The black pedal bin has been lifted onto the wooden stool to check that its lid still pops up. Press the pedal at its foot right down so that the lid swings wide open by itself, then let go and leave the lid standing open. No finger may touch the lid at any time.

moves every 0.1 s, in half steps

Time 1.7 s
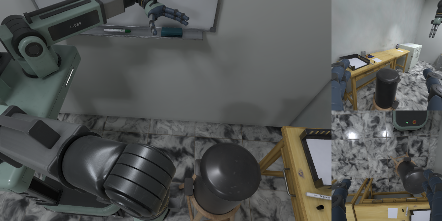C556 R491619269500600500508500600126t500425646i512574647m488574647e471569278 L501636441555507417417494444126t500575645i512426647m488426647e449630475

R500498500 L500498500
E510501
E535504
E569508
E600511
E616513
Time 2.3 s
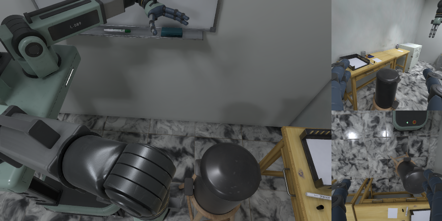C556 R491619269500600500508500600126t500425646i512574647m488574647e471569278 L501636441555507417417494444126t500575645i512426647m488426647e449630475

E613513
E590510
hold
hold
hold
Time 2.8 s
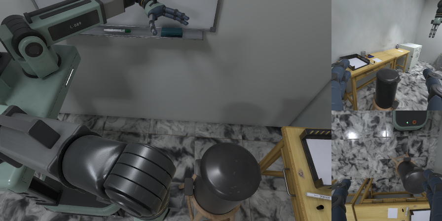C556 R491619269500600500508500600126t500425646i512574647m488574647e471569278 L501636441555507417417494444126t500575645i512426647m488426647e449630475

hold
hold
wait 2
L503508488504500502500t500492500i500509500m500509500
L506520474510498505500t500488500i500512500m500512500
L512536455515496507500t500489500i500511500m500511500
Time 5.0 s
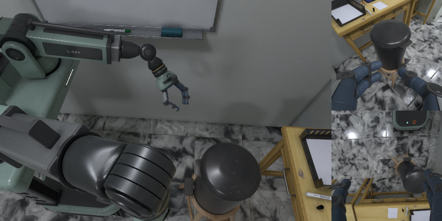C556 R491619269500600500508500600126t500425646i512574647m488574647e471569278 L512686382554568450426509433028t500528646i512484647m488484647e455640412

L492588391527492510500t500487500
L489590397527492510500t500496499i500506499m500506499
L490584405525492508500t500497500i500504500m500504500
L491578419524492506500t500495500i500504501m500504501
L492562437518494506500t500496501i500503501m500503501
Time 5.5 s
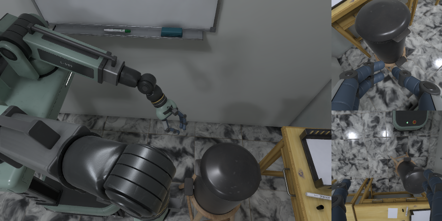C556 R492619268500600500508500600126t500425646i512574647m488574647e471569278 L510705362551580468429518431010t500516646i512489647m488489647e456648389

L494548455514496505500t500495500i500505500m500505500
L496530474t500495500i500506500m500506500
Lt500494500i500506500m500506500
Lt500495500i500504500m500504500
Lt500494500
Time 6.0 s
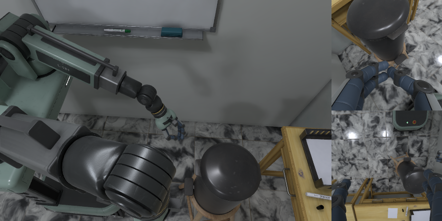C556 R491619268500600500508500600126t500425646i512574647m488574647e471569278 L509711357550582472430520431000t500509646i512496647m488496647e457653382

Lt500493496i500506497m500506497
Lt500483491i500513493m500513493
Lt500479488i500517491m500517491
Lt500481489i500515492m500515492
L500496502t500489494i500509496m500509496
Lt500496498i500503499m500503499
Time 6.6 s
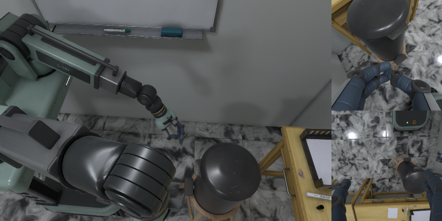C556 R491619268500600500508500600126t500425646i512574647m488574647e471569278 L509711357550582472430519431000t500503643i512499645m488499645e457653382

Lt500502501i500499501m500499501
Lt500502500i500499500m500499500
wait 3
R500500500 L500500500
R500508500e500508500 L500506500e500508500
R500518500e500518500 L500516500e500518500
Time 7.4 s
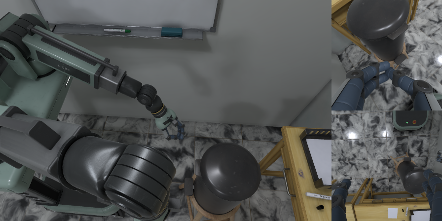C556 R492620268500600500508500600126t500425646i512574647m488574647e471569278 L509711357550582472430519431000t500506644i512497646m488497646e457653382

R500528500e500530500 L500528500t500499500e498530500
R500540502e500542500 L500540500e498542500
R500550502e500552500 L500552500e500552500
R500556502e500556500 L500556502e500558500
R500556502e500558500 L500558502e500558500
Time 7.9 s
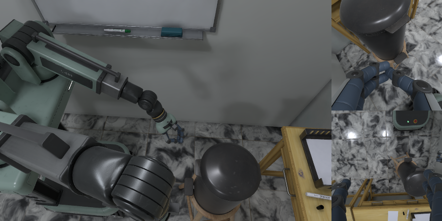C556 R492628268500600500508500600126t500425646i512574647m488574647e471577278 L510719357550582472430519431000t500506644i512497646m488497646e457661382

R500554500e500556500 L500554502i500501500m500501500e498556500
R500554500e500556500 L500556500e500556498
R500552500e500554500 L500552500t500499500e498554500
R500546500e500548500 L500546500e498550500
R500550502e500552500 L500550500e498554500
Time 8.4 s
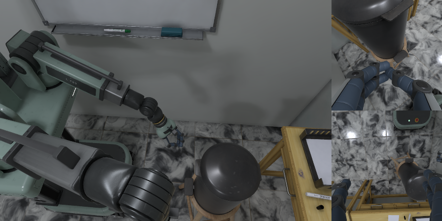C556 R492640268500600500508500600126t500425646i512574647m488574647e471588278 L510731357550582472430519431000t500506644i512497646m488497646e457671382

R500552502e500554500 L500552500e498556498
R500556502e500558500 L500556500e500558500
R500554500e500556500 L500554500e498556500
R500552500e500554500 L500552502e498554500
R498552500e500554500 L500552502e500554500
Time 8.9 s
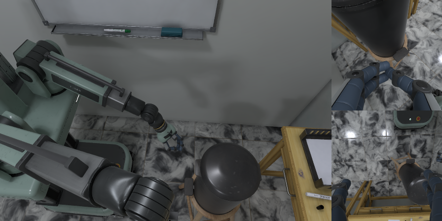C556 R492651268500600500508500600126t500425646i512574647m488574647e471599278 L510742357550582472430519431000t500506644i512497646m488497646e457682382

R498550500e500554500 L500552502e498554500
R500554502e500556500 L500554500e498556500
R500546502e500548500 L500546500e498550500
R500546502e500548500 L500546500e498550500
R500548500e500550500 L500548500e498550500
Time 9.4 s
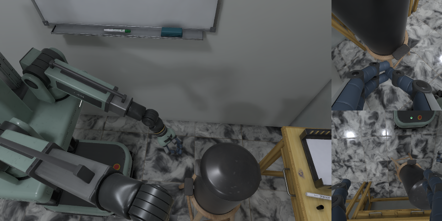C556 R491661269500600500508500600126t500425646i512574647m488574647e471609278 L510752357550582472430519431000t500506644i512497646m488497646e457692382

R500546500e500548500 L500548500e498550500
R500544500e500546500 L500544500e498546500
R500540500e500542500 L500540500e498544500
R500546502e500548500 L500546502e500548500
R500548502e500550500 L500548502e498552500
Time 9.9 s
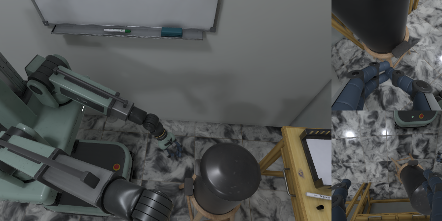C556 R491670268500600500508500600126t500425646i512574647m488574647e471618278 L510761357550582472430519431000t500506644i512497646m488497646e457702382

R500550502e500552500 L500550502e500552500
R500552500e500554500 L500552500e498554500
R500548500e500550500 L500548500e498552500
R500552500e500554500 L500552500e498554500
R500550500e500552500 L500550500e498552500
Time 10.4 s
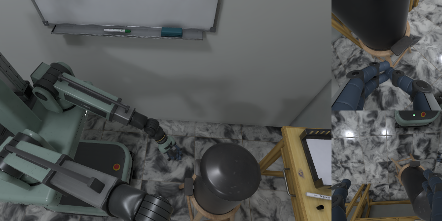C556 R491680268500600500508500600126t500425646i512574647m488574647e471628278 L510771357550582472430519431000t500506644i512497646m488497646e457712382

R500546500e500548500 L500546500e498548500
R500538500e500540500 L500538500e498542500
R500526502e500530500 L498526500e498530500
R500514502 L500514500
hold
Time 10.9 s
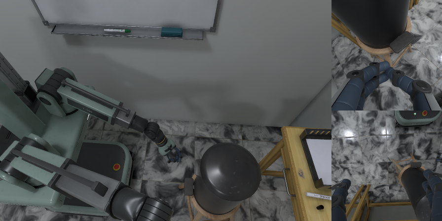C556 R491687268500600500508500600126t500425646i512574647m488574647e471636278 L509778357550582472430519431000t500506644i512497646m488497646e457719382

hold
hold
L503510484
L509520463
L518532435
L525542416
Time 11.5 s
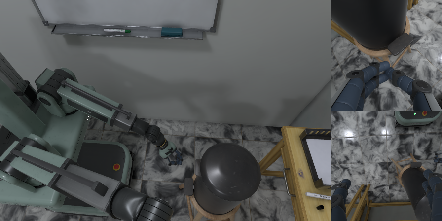C556 R492687269500600500508500600126t500425646i512574647m488574647e471636278 L511780353550582472430519431000t500506644i512497646m488497646e458722378

L531550396
L534558389
L533556395500500498500
L532552412
L528544436
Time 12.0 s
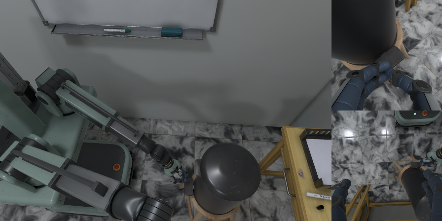C556 R492687268500600500508500600126t500425646i512574647m488574647e471636278 L517791333550582473430520431000t500506644i512497646m488497646e466731361

L522538460
L514524479
L507512491
hold
hold
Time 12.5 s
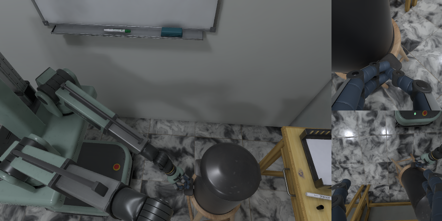C556 R492687268500600500508500600126t500425646i512574647m488574647e471636278 L520796327551582473430520431000t500506644i512497646m488497646e469736356

hold
L502498500
L504500500
L506504499
L506506499
L506508497
L506508497
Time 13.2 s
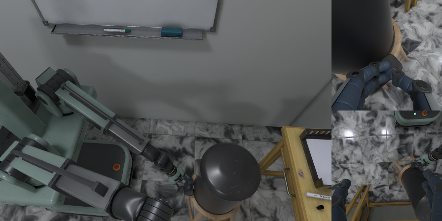C556 R492687268500600500508500600126t500425646i512574647m488574647e471636278 L521797327551582472430520431000t500506644i512497646m488497646e470737355

L506508497
L504510498
L502512500
L500514500
L500514500
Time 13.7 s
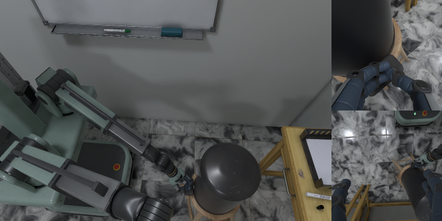C556 R492687268500600500508500600126t500425646i512574647m488574647e471636278 L522799326551582472430520431000t500506644i512497646m488497646e471739355

L500514500
L500514500
L500514500
L500498500
Lm500501500
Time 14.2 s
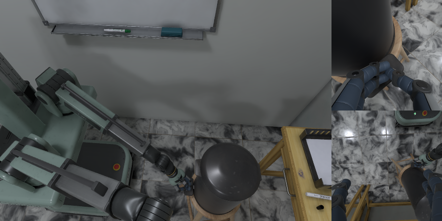C556 R491687269500600500508500600126t500425646i512574647m488574647e471636278 L522801326551582472430520431000t500506644i512497646m488497646e471741355

hold
hold
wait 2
L500588500
L500650500
L496602502
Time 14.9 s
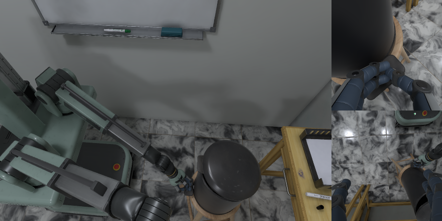C556 R491686269501600500508500600126t500425646i512574647m488574647e471636278 L523804326553580472431521431000t500506644i512497646m488499642e472745355

L492516501
L504488500500500500500
Lt500501500i500498500m500497504
Lt500502500i500496500m500495502
Lt500503501i500495501m500493502
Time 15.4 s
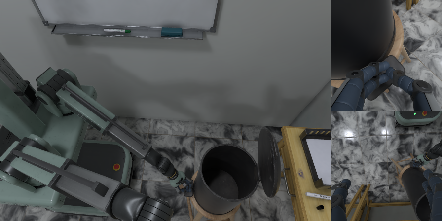C556 R492687268500600500508500600126t500425646i512574647m488574647e471636278 L524808326552581472430521431000t500507645i512496646m488498645e472747354

hold
L500490500m500496501
L498476500i500499500m500497501
L496454502m500497501
L490434503
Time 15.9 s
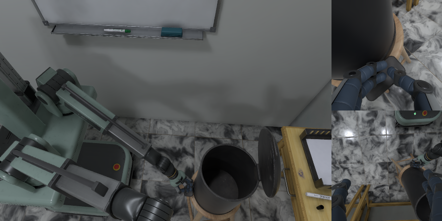C556 R492687268500600500508500600126t500425646i512574647m488574647e471636278 L523805326553580472431522431000t500509646i512492647m488492647e472745355

L478430518500500502500
L456438546
L439454573t500512500i500488500m500489500
L428468592500500502500t500523500i500478500m500478500
L427480594t500533500i500468500m500470500
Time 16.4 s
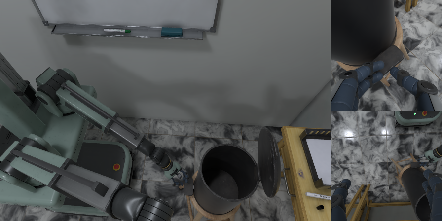C556 R492687268500600500508500600126t500425646i512574647m488574647e471636278 L517794333552581472430521431011t500515646i512487647m488486647e463735363

L432486582t500537500i500462500m500464500
L442490567500498502500t500538499i500463499m500464499
L456494548t500532500i500464499m500464499
L469496533t500519500
Lt500509499
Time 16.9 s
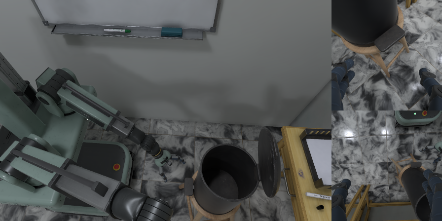C556 R492687268500600500508500600126t500425646i512574647m488574647e471636278 L504792348551581472431520431124t500571647i512430647m488429647e452732375

Lt500505498
Lt500504499
Lt500502499
hold
hold
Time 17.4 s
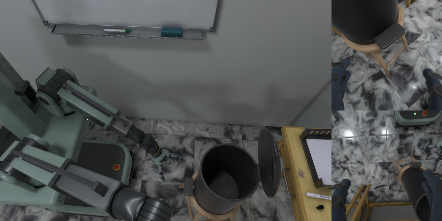C556 R492687269500600500508500600126t500425646i512574647m488574647e471636278 L503792349551581472431520431126t500575645i512426646m488426647e451731375

hold
hold
hold
hold
hold
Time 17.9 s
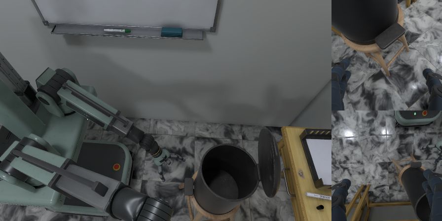C556 R492687269500600500508500600126t500425646i512574647m488574647e471636278 L503792349551581472431520431126t500575645i512426646m488426647e451731375

done
